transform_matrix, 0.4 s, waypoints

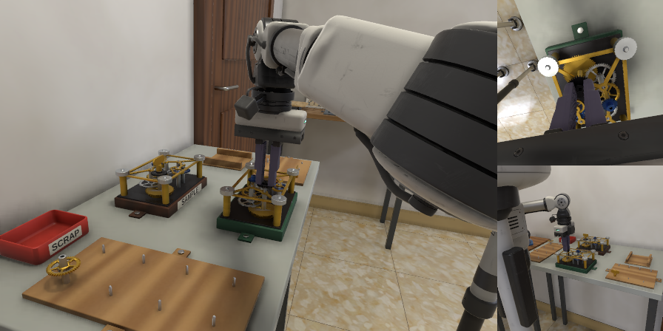R 577 9 95, 0 0 -100, 100 -1 0, 11. Base. Camera 470 513 294, 25 -91 -33, -96 -29 6
matrix: 0.006 1.000 0.003 0.577 1.000 -0.006 0.000 0.009 0.000 0.003 -1.000 0.095; gripper: 0.011
base: 0.000 0.000 0.000

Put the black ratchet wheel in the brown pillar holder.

matrix: 0.006 1.000 0.003 0.574 1.000 -0.006 0.000 -0.043 0.000 0.003 -1.000 0.115; gripper: 0.009
